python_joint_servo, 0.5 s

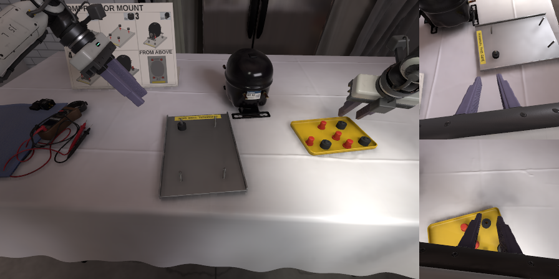R joints 115 52 -124 87 -103 53 55, 652 -379 823, 56 -13 -82, -22 -97 0, 36. L joints 86 32 -61 44 -80 95 -68, 630 229 870, 7 -54 -84, -99 -13 0, 36. Torso joints 195. Base. Head 3 44. Camera 152 5 1169, 72 4 -69, 6 -100 0
right.servo_j([2.000, 0.899, -2.159, 1.521, -1.792, 0.933, 0.956])
right.gripper.move(0.036)
left.servo_j([1.507, 0.560, -1.069, 0.774, -1.404, 1.663, -1.193])
left.gripper.move(0.036)
torso.move(0.195)
base.move(0.000, 0.000, 0.000)
head.move(0.058, 0.760)

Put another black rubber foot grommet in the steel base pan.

right.servo_j([1.919, 0.869, -2.164, 1.485, -1.840, 0.870, 1.000])
